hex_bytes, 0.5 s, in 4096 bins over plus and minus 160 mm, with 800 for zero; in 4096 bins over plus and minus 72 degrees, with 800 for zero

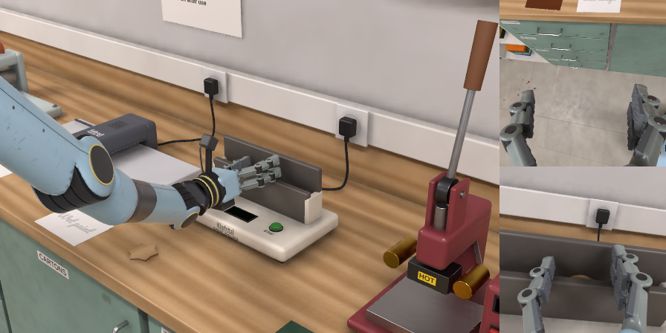R 9 595 1229, 68 0 73, 72 -17 -67, 69. L -897 504 1210, 22 80 56, 80 19 -57, 104. Camera 722, -1 44 90, 100 2 0

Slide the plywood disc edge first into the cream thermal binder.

9AE86D6FD82371380256C800800800800800800000
